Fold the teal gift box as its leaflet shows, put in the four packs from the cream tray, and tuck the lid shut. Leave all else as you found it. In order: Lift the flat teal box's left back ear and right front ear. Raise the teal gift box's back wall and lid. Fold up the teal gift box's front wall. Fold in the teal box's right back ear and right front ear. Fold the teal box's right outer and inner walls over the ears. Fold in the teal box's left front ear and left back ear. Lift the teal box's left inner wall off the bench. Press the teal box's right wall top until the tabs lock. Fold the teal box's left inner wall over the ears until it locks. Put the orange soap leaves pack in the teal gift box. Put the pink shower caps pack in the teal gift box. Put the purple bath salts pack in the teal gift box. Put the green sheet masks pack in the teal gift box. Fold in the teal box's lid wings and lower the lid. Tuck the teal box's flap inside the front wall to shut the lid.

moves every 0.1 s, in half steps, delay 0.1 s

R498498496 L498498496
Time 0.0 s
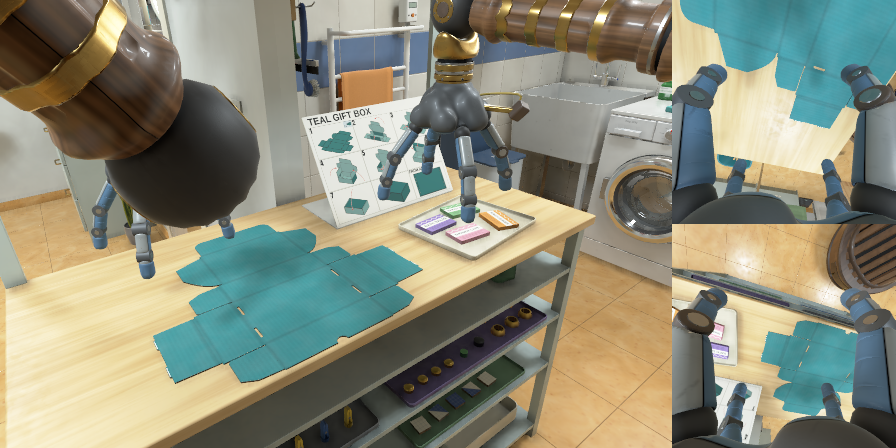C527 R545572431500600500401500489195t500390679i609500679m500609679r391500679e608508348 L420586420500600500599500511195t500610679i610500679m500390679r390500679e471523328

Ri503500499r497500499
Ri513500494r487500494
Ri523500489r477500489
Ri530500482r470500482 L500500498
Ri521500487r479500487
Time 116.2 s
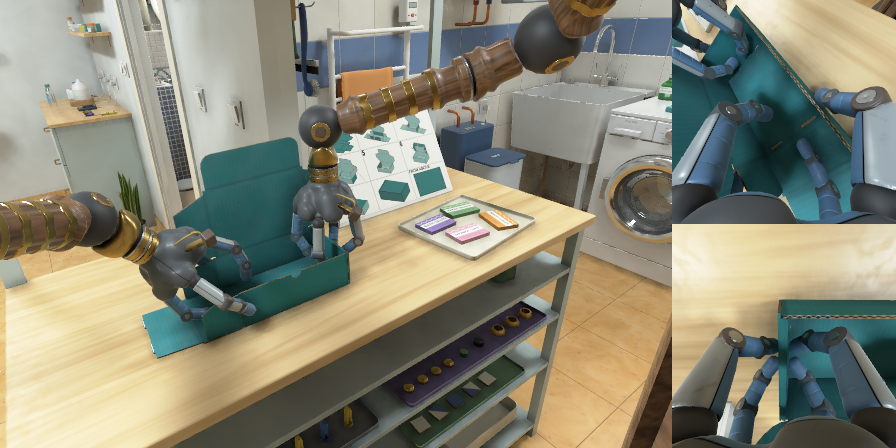C527 R490620453500600500402500521015t500482671i518500667m501517668r484498670e588515449 L445617421557573538555500417145t500570679i535500679m501405681r457500679e417522300

R502498498t500508497i493498498m498496500r512502494 Lt500498499r494501501
R504498498t500508497i492497497m498495500r512503495 Lt500496499r491500502
R506498499t500509496i490496495m497493498r512503494 Lt500494499r488499503
Ri489496494r512503494 Lt500493500r486499503
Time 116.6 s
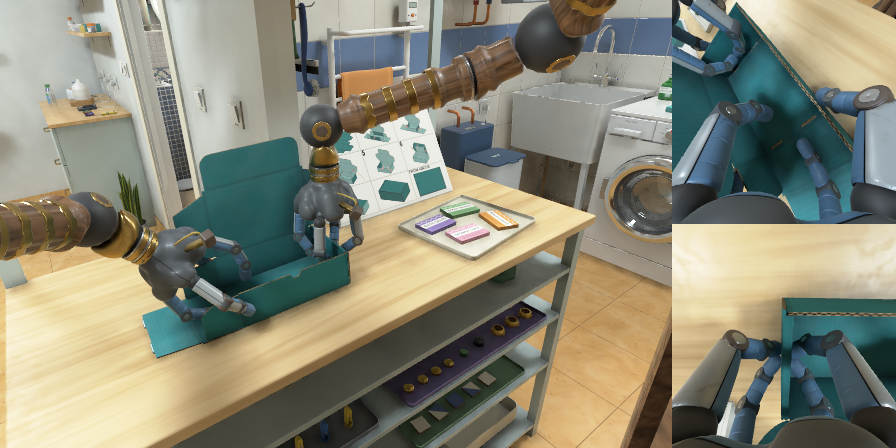C527 R491619454500600500402500521012t500485672i517502669m502516671r486498671e589515449 L445617421557573538555500417145t500571678i535500679m501406682r458500678e417522300

R504498502t500506497i491495495m497496499r508503496
Rt500504498i493494495m497499500r505503497
Rt500503499i494494496m497500501r504503499
Rt500506497i490493493m497497499r507503496
Rt500508495i487493490m496494497r510503494
Rt500509495i485493489m496492496r511503493
Rm496493497
Rt500508495i484492488m496494497r510503494
Ri484492487
Ri483491486
Rm496495498
Rr509504495
hold
Rt500505497i487492490m496498500r505504498
Rt500501499i494493496m496504503r500504501
Rt500499500i499494499m496507504r496504502
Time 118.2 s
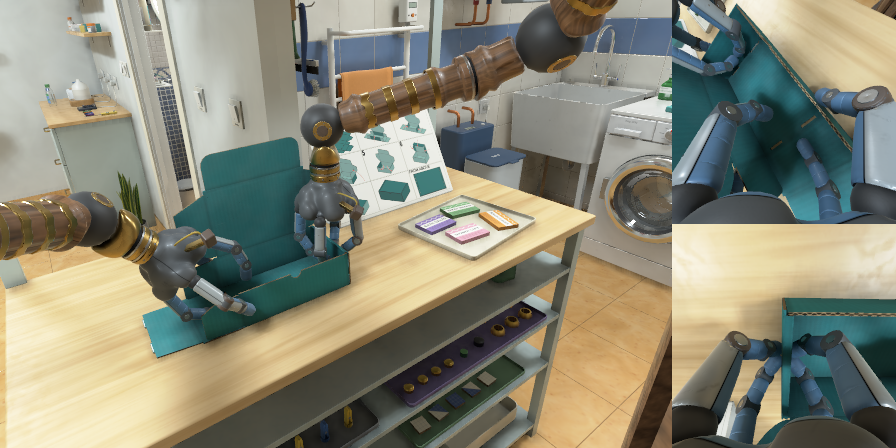C527 R491619454500600500402500521013t500485673i517502669m502517672r486498672e589515449 L445617421557573538555500417145t500570679i535500679m501406681r457500679e417522300

Rt500497501i502495501m496508503r495504502
R504498500t500497502i505496502m499505502r494503503
Rt500498502i503496502m502497498r498501502
Rt500500501i506499504m502496498r502499499
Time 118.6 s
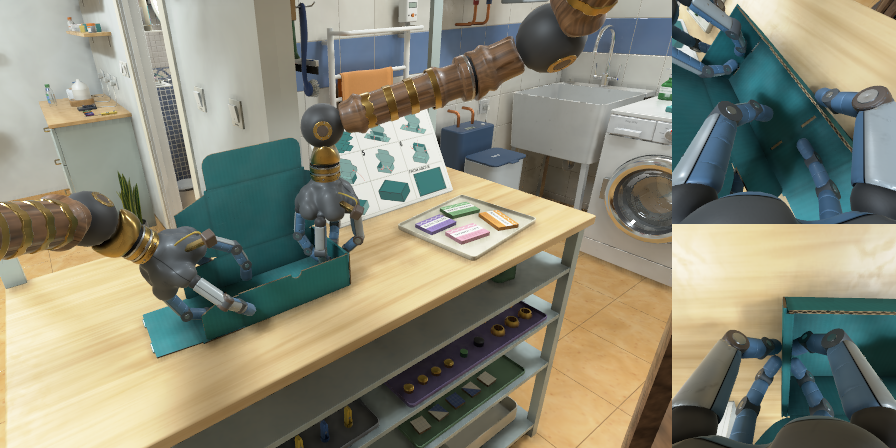C527 R491619454500600500402500521023t500482675i521501671m498525676r480501675e590515449 L445617421557573538555500416145t500571679i535500679m501406681r457500679e417522301

Ri505500504m501498499r502499499
hold
Rt500500501m500500501
Rr500500501
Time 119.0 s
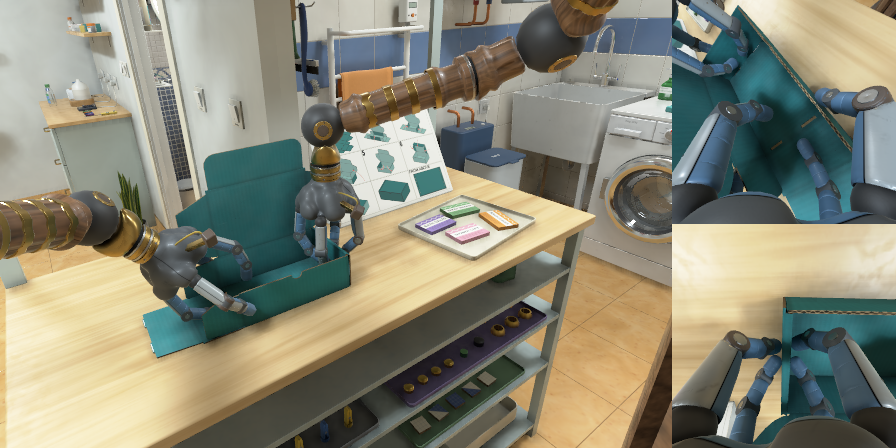C527 R491619454500600500402500521022t500482676i526500675m501524675r482500675e590515449 L446617421557573538555500416145t500570679i535500679m501406681r457500679e417521301

Rm499499500
hold
Rt500501500r501500500
hold
Rt500496501i502499501m499502500r496500501
Rt500486502i508499502m499509502r487500502
Rt500480502i512500503m499515503r480500503
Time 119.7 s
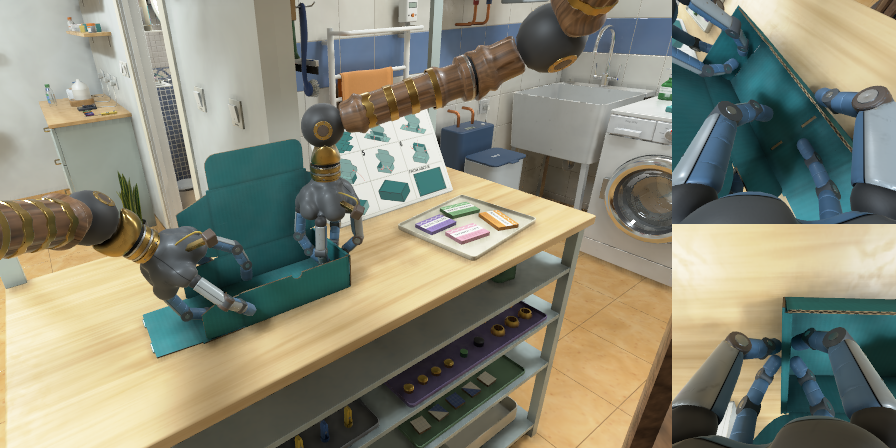C527 R491619454500600500402500521026t500480677i528500676m501525676r480500676e590515449 L446617421557573538555500416145t500570679i535500679m501406681r457500679e417521301

Rt500484501i511500502m499514502r483500502
Ri509499502m499511502
Ri506499501m499504500
Ri504499501
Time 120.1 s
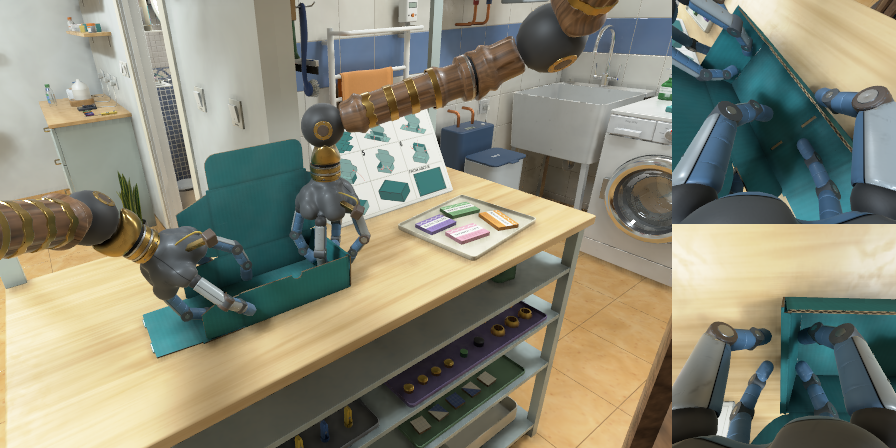C527 R491619454500600500402500521059t500461678i539501678m500540679r462500678e590515449 L446617421557573538555500416145t500570679i535500679m501406681r457500679e417521301

Rm500499500
Ri500499500
Rm500498500
Ri499499500
R502498500i498499500
R500490498
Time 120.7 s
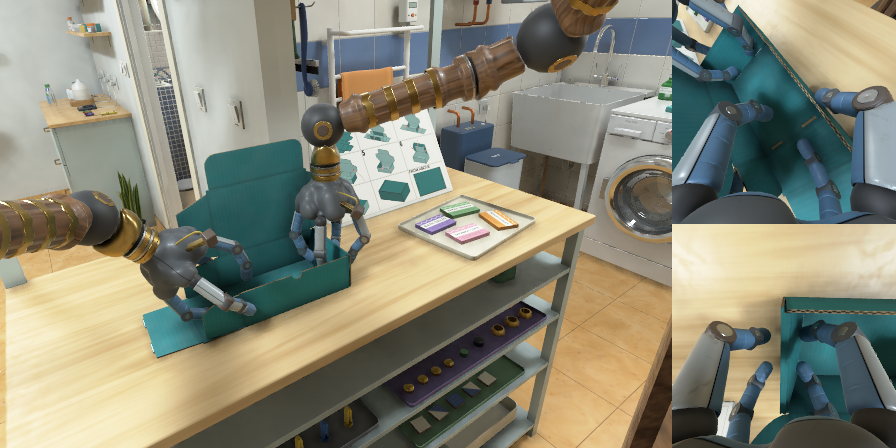C527 R491619454500600500402500521060t500461678i542500679m500541679r460500679e590515449 L446617421557573538555500416145t500570679i535500679m501406681r457500679e417521301

R500480498i497499500m500498499
R498468496
R496460497
R496454497498500502500i498499499m500500501
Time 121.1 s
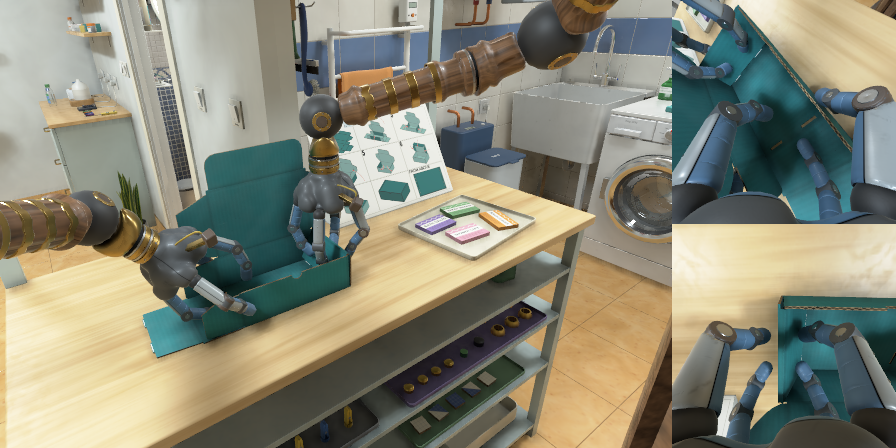C527 R490614453500600500402500521059t500461678i541500680m500539678r460500679e590513450 L446617421557573538555500416145t500570679i535500679m501406681r457500679e417521301

R498452496497500504500i498499499
R504456502493498511500m500501500e529488511
R515466508488498518500i500501500e555494503
R532484518483500524500e581510488
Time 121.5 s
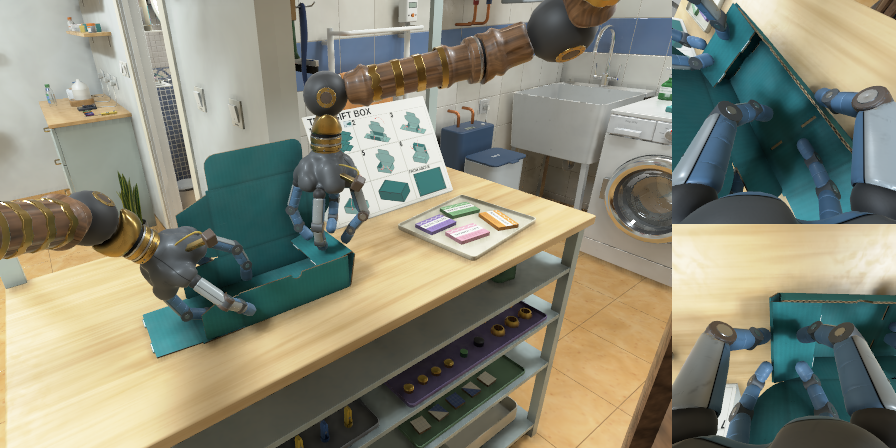C527 R490604453494600496402495520059t500461678i539499679m500540679r460500679e595511453 L445617421557573538555500416145t500570679i535500679m501406681r457500679e417521301

R544502527481502528500e590522475
R530508518486500520500
R511504507
hold
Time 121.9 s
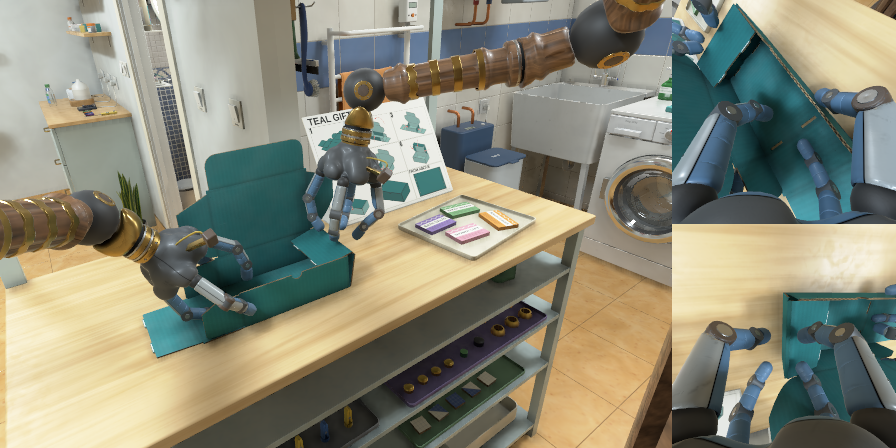C527 R496604457478597486404482521060t500461678i539500679m500540679r460500679e612514449 L446617421557573538555501416145t500570679i535500679m501406681r456500679e417521301

hold
R500498498
hold
hold
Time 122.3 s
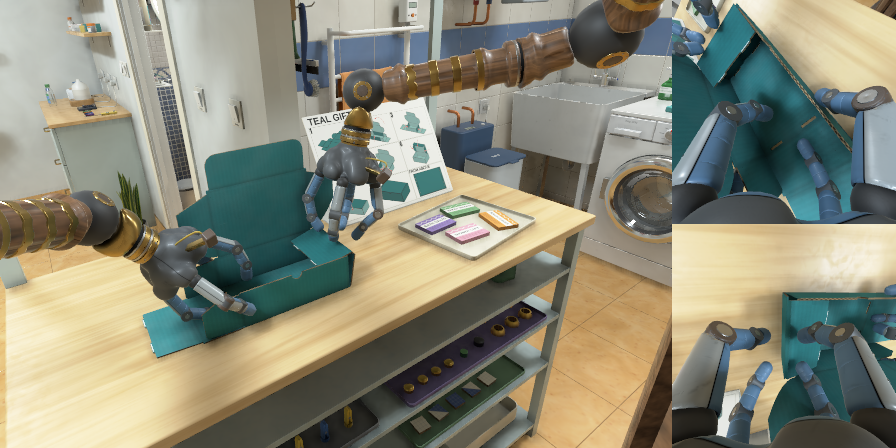C527 R496604457479597486404482521060t500461678i539500679m500540679r460500679e612514449 L446617421557573538555500416145t500570679i535500679m501406681r456500679e417521301

R502498498
R502498498
hold
hold
R490504485500502500500t500497500i503500500m500503500r497500500
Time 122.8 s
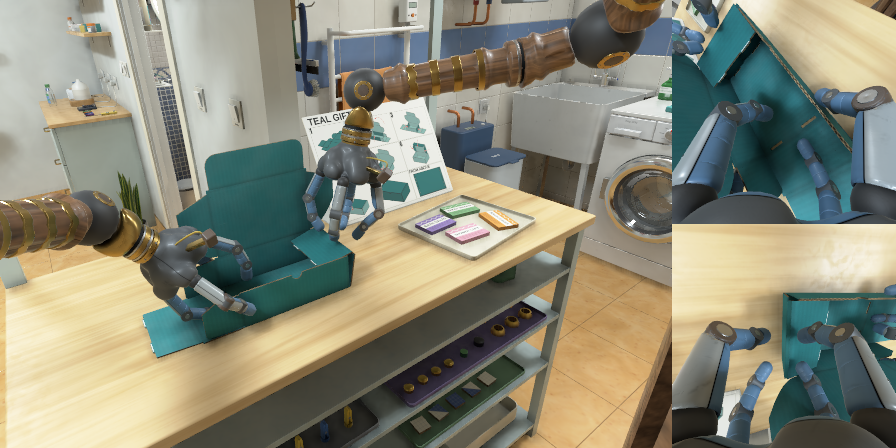C527 R496604457479597486404482521060t500461678i539500679m500540679r460500679e612514449 L446617421557573538555500416145t500570679i535500679m501406681r456500679e417521301

R478508472502504498500t500495500i505500500m500504500r496500500
R474514471503504496500
R475520477505502493500
R480528484507500489500
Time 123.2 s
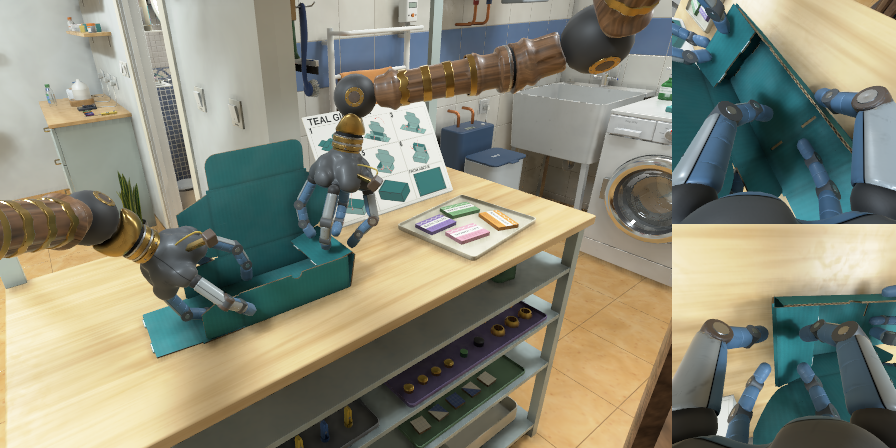C527 R492607452481597487404484523068t500456679i544500679m500543679r457500679e608516448 L446617421557573538555500416145t500570679i535500679m501406681r456500679e417521301

R486534488508500487500r499500500
R491534491510500487500
R495534493510500485500e448496504
R498534496510500483500
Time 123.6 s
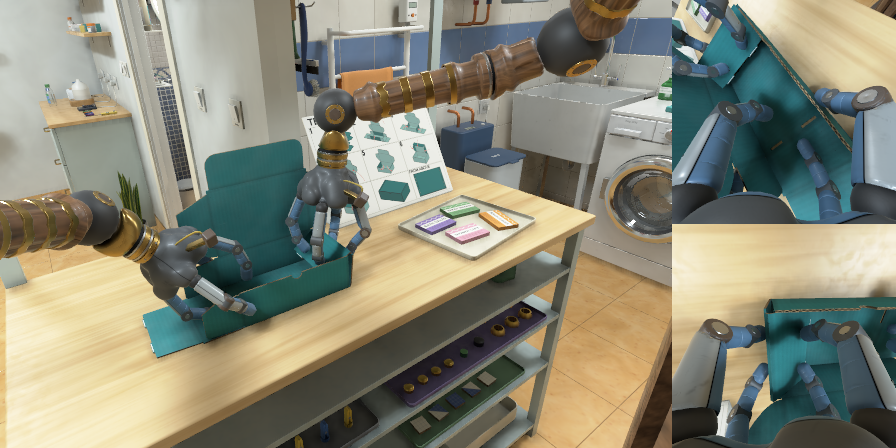C527 R489614450492599494403493523070t500455679i545502678m502544678r455499679e595516448 L446617421557573538555501416145t500570679i535500679m501406681r456500679e417521301

R502536498512500482500r501501500
R504534500508500487500t500504499i494497499m497495499r506501498
Rt500508498i489497498m496490498r511501497
Rt500511497i485497496m497486496r515501495
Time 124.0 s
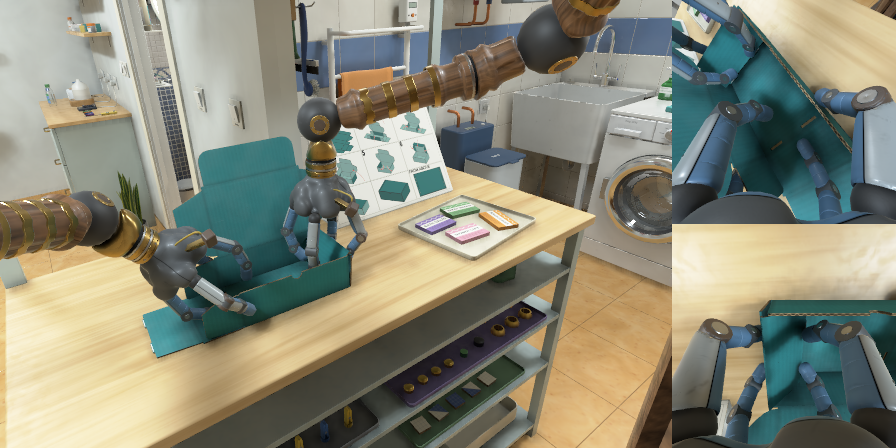C527 R489617450499600499403499522067t500457678i543502678m501543677r457499678e589515449 L446617421557573538555500416145t500570679i535500679m501405681r457500679e418521301

Rt500505499i492499498m499493498r507501498 Lt500499500r498500500
Ri497499500m500497500 Lr497500501
Rt500501500i501499501m500501502r503500500 Lt500497500r496500501
R502498498t500506498i495499499m500493498r510500497 Lt500495500r493499502
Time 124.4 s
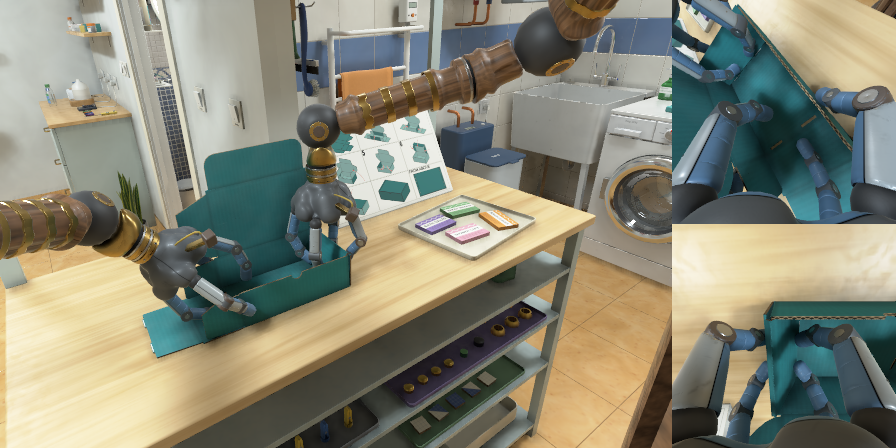C527 R489619451500600499403500523052t500463677i534501676m500534676r464500676e588516448 L445617421557573538555500416146t500571679i535500679m502406682r458500678e417521301

R504500500t500507498i493499498m500491497r512500496 Lt500494500r490499503
R506500501t500508497i491500497m500490496r513501495 Lt500493499r489498503
R506498501t500508498i492500497m499492498r512501496
Rt500507498i492500498m499493498r512501496
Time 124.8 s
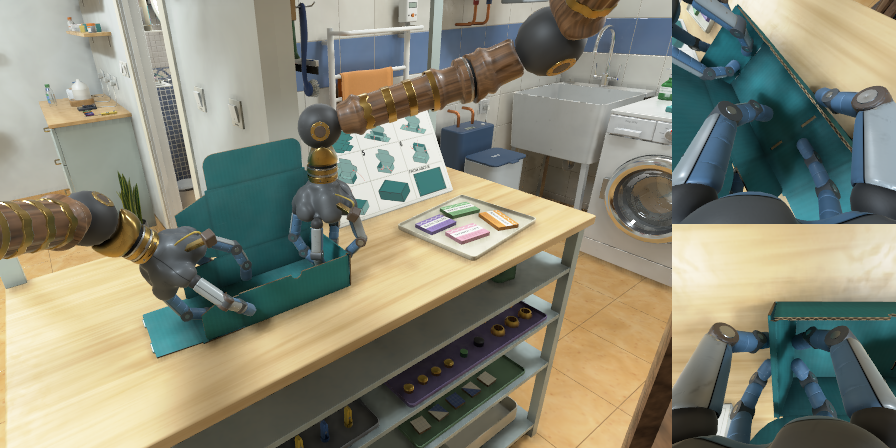C527 R490619451500600500403500522038t500469675i527500674m501527674r471499675e589516448 L445617421557573538555500416145t500570679i535500679m501406681r457500679e417521301

R504498500t500507498i493499498m499493498r511501496
R506500501t500507497i493499498m499492497r512501495
R506500501t500508497i493499497m499492497r513501495
R506498501t500507498i492500497m499492497r512501495
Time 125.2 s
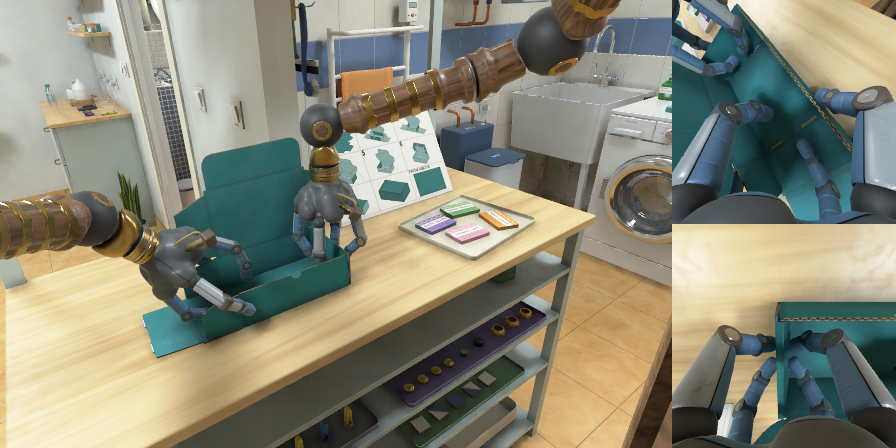C527 R491619452500600500403500522022t500477673i520500672m500519672r479499673e590516448 L445617421557573538555500416145t500570679i535500679m501406681r457500679e417521300

R506498501t500506498i492500497m499492497r511501495
Rt500506498i492500497m500492496r511500495
R506498501t500506498i491500496m500490495r512501494
Rt500507498i490499496m500489495r513501494
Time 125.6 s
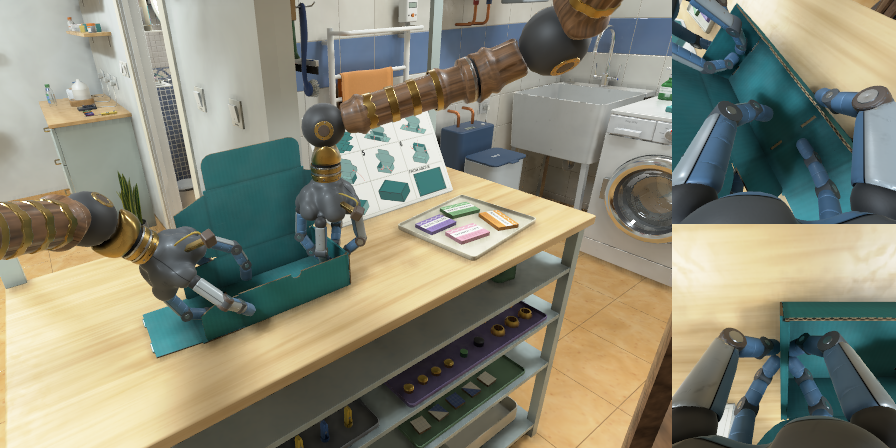C527 R492619452500600499403500522015t500482672i516501672m500516671r484498671e591516448 L445617421557573538555500416145t500570679i535500679m501406681r457500679e417522301

R506500501t500507497i488499494m499487494r513502494
Ri487498493m498486493r513502493
R504498502t500507496i486498492m498485491r514502492
Rt500508496i485498491m498484490r515503491
Rt500508495
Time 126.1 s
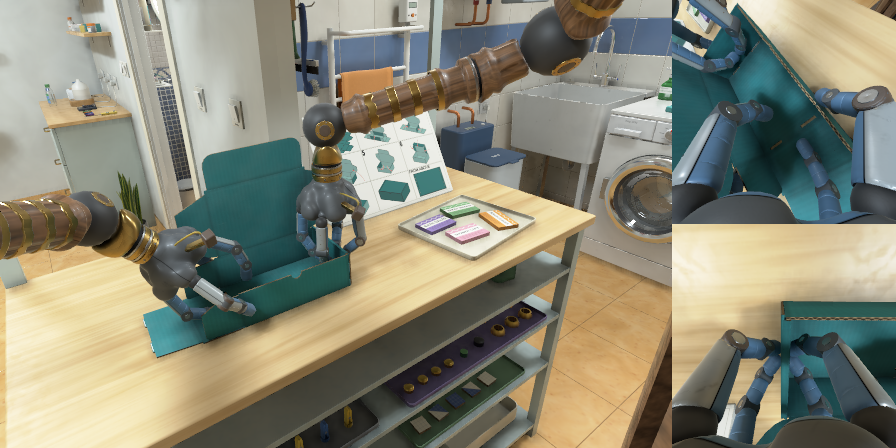C527 R492619452500600499403500522012t500484673i516501673m501515672r485498672e591516448 L445617421557573538555500416145t500570679i535500679m501406681r457499679e417521301

R504502502
R504504502
R504506502i485497490m497484489
R504508502r514504491
R504508502
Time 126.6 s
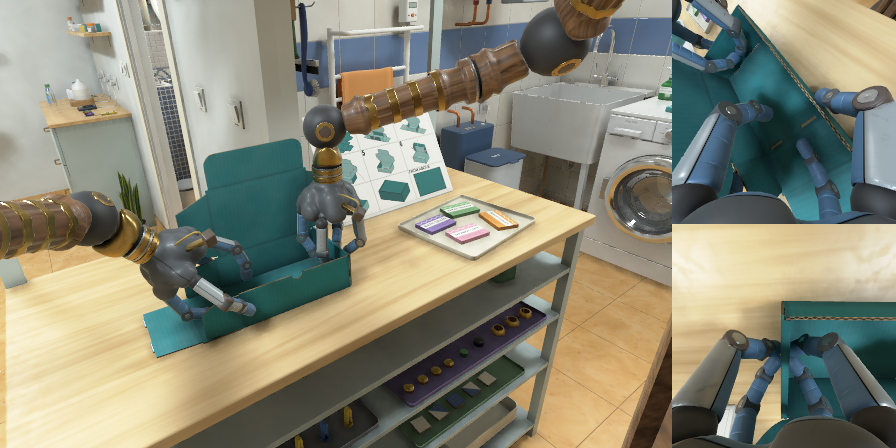C527 R492620452500600499403500522012t500484672i515502672m502515672r486498672e591516448 L446617421557573538555500416145t500570679i535500679m502406681r457499679e417521301

R504510502i485497491m496484490
Rr514505491
R504510500t500507496
Ri486496491r514506491
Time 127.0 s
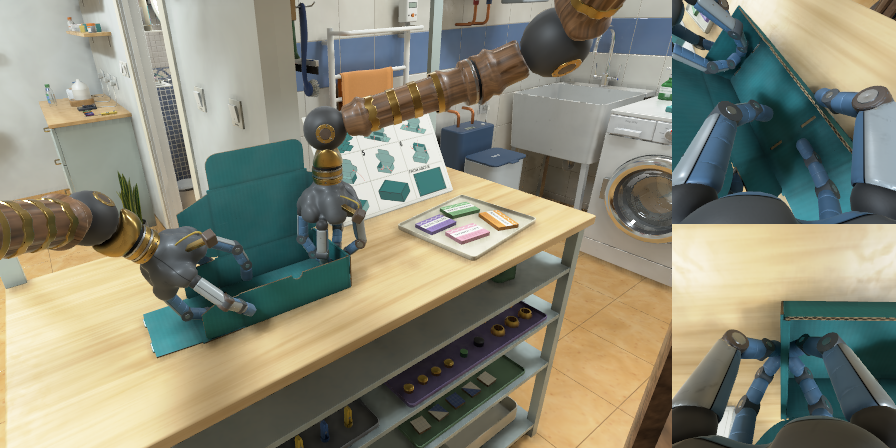C527 R492620452500600500403500522011t500484672i515502672m502515671r486498672e591516448 L446617421557573537555500416145t500570679i535500679m502405681r457499679e417521301

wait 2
Rt500505498i489496494m495488493r511507494
Rt500501500i494495497m495494497r505507497
Rt500498501i498495500m495497499r501508500
Rt500497502i501495501m495500500r499508501
Rt500496502i503495502m495502501r497508502
Rt500496502i504495502m495503502r496508502
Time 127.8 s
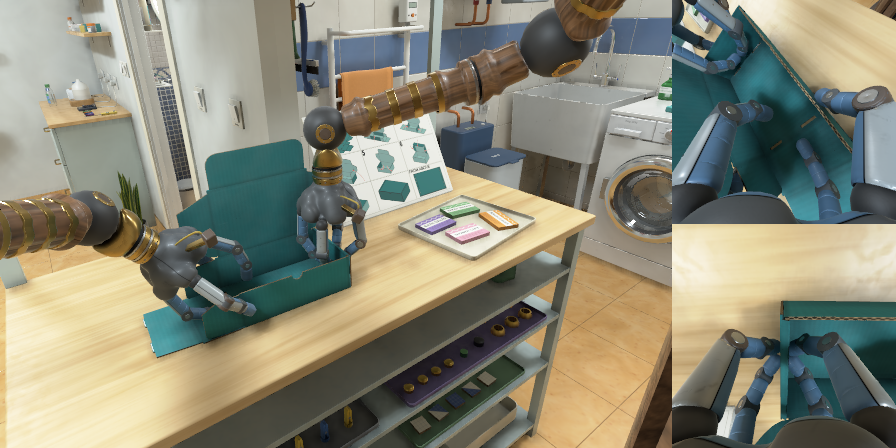C527 R492621452500600500403500522015t500481674i516501673m501516672r485498672e591516448 L446617421557573537555500416145t500570679i535500679m502405681r457499679e417521301

Rt500497501i502499501m499503502r497501501
Rt500498501i502500501m500503502r498499501
Rt500498501r498499501
Rt500500501i500500501m499501501r499500501
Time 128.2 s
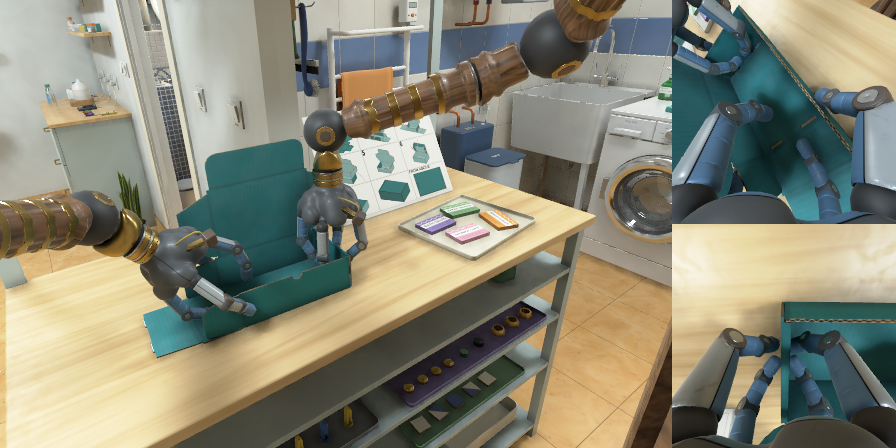C527 R492622452500600500403500522024t500477676i521500675m501520675r480500675e591517448 L446617421557573537555500416145t500570679i535500679m502405681r457499679e417521301

R502500500
hold
Rm500499500r501500500
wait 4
Rr500500501
hold
Rt500501500
Ri499499500
Ri498499500r501500500
Rm499499500
Rt500499501i500499500m499500501r499500500
Rt500493501i507500501m499507502r492500501
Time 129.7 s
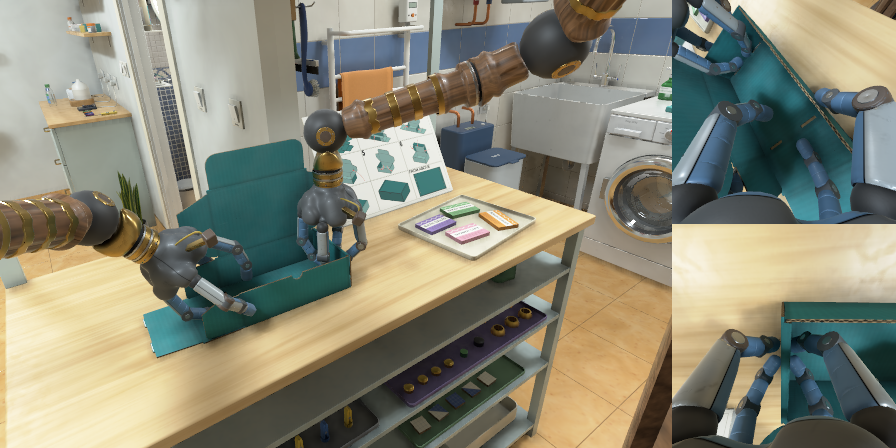C527 R492622452500600499403500522022t500478677i520500676m500520675r481500676e591517448 L446617421557573537555500416145t500570679i535500679m502405681r457499679e417521301

Rt500485502i516500503m500516503r483500503
Rt500484502i518500503m500518503r482500503
Ri515499502m500515502r487500502
Rt500496500i510499500
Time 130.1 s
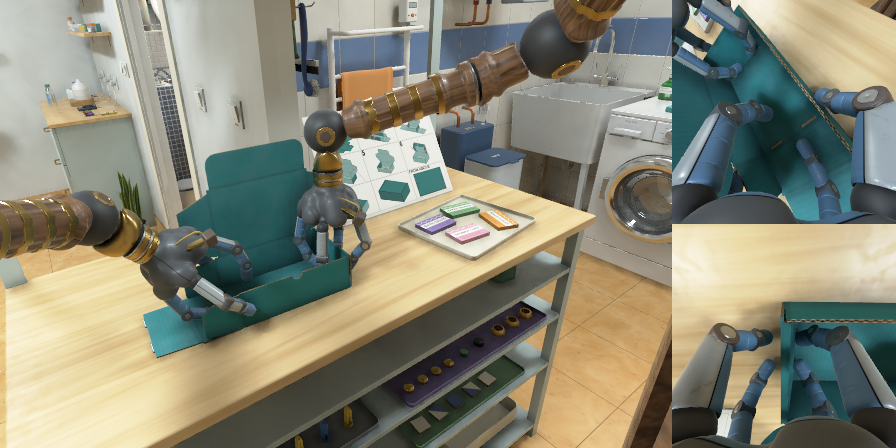C527 R492622452500600500403500522057t500461679i538501679m500538679r463500679e591517448 L446617421557573537555500416145t500570679i535500679m502405681r457499679e417521301

Ri507499500m500502500
hold
Ri499499500
Ri496500500m499498500
hold
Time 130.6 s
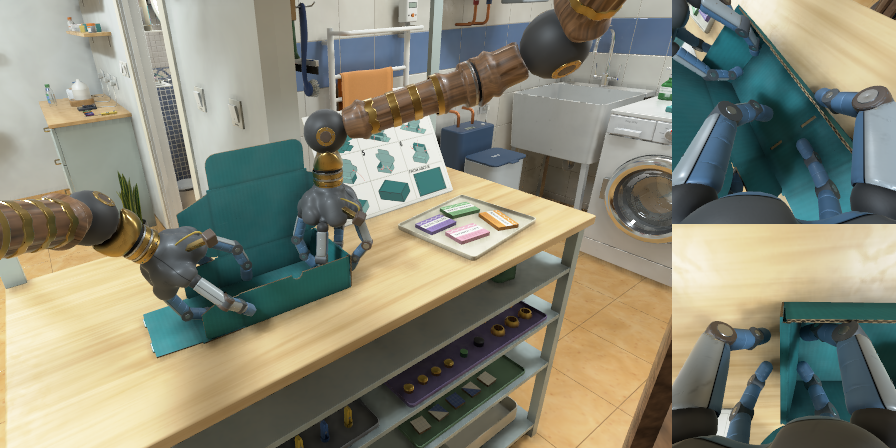C527 R492622452500600500403500522061t500461679i543500679m501541679r460500679e591517447 L446617421557573537555500416145t500570679i535500679m502405681r457499679e417521301

Rm499498499
R502500500i497500499
hold
hold
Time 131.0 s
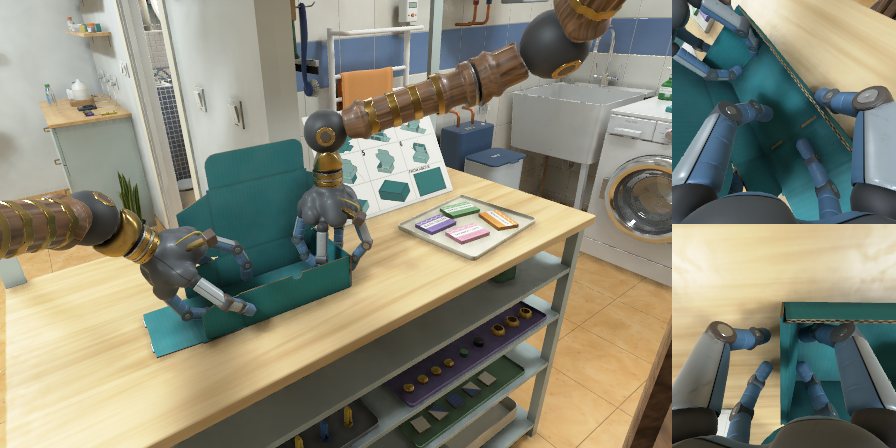C527 R492622452500600499403500522059t500461679i540500679m500540679r460500679e591517447 L446617421557573537555500416145t500570679i535500679m502405681r457499679e417521301

Ri498500500
hold
Ri498500500
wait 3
Ri498500499
hold
hold
R502496500t500505500i499500500m500495500r506500500
R502492500t500510500i500499500m500490500r511500499
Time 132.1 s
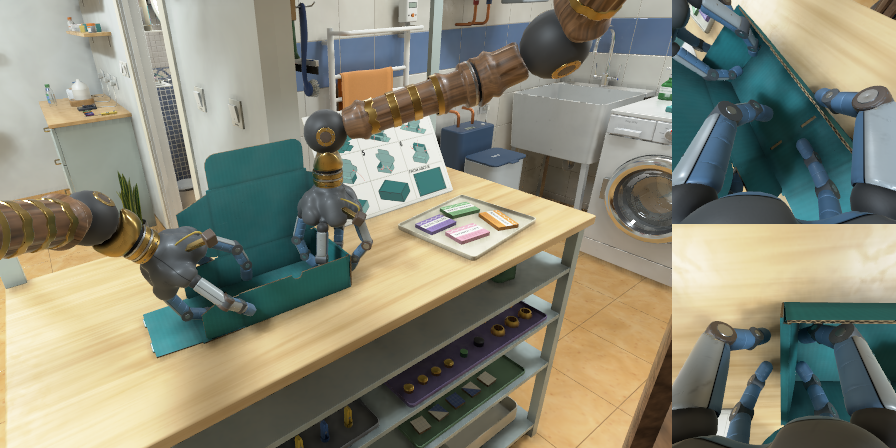C527 R492622452500600499403500522059t500461679i539500679m500539679r461500679e591517447 L446617421557573538555500416145t500570679i535500679m502405681r457499679e417521301

R502490500t500512500i500499500m500501500r513500499
R502490500t500512500r513500500
R502490500t500512500r512500500
R502490498t500500498i495500498m500493498r502500498
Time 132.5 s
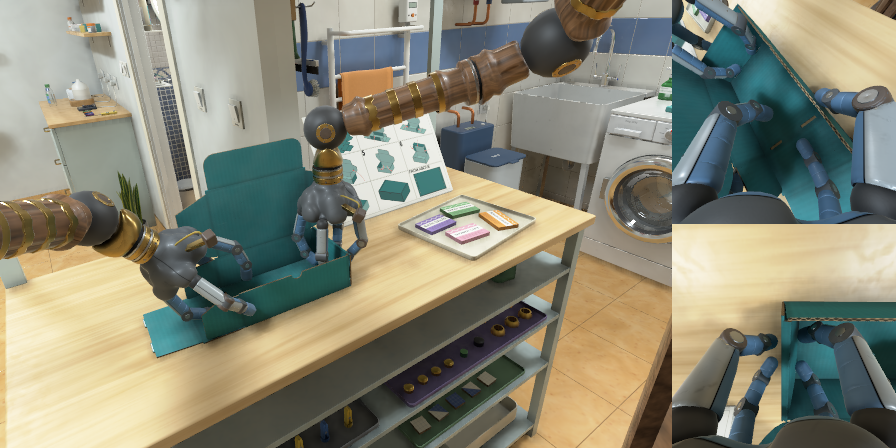C527 R492620452500600500403500522044t500476679i540500679m500539679r475500679e591516448 L446617421557573538555500416145t500570679i535500679m502405681r457499679e417521301

R502490498t500504495i485500494m500481494r508500493
R502490500t500510492i474500489m500471488r517500487
R502490502t500516490i471500485m499470484r523500484e495490507
R502492500t500511493i481500489m499480488r518500488
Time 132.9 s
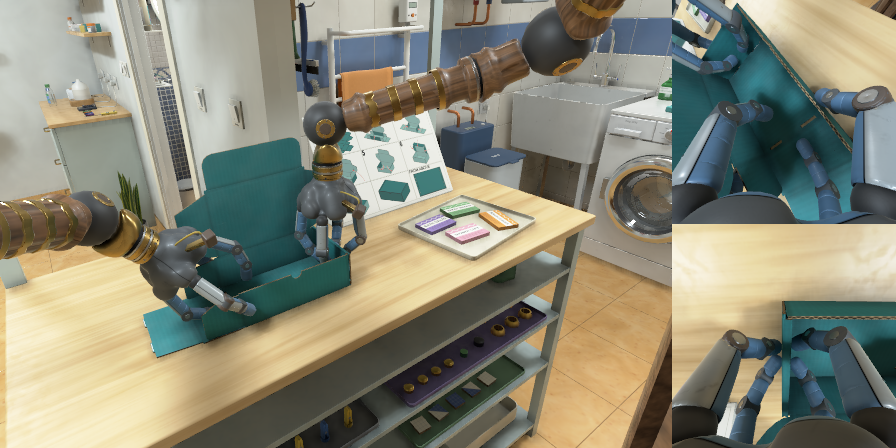C527 R492618452500600500403500522013t500486672i520501671m502518672r487498671e592515449 L446617421557573538555500416145t500570679i535500679m502405681r458499679e417521301

R502494500t500504499i493499498m498491496r509502496
Rt500503500i497498500m497493498r507503497
Rt500505498i493497498m497490496r510503495
R502496498t500508495i489497494m497486492r514503491
Rt500510494i486497492m497483489r517503489
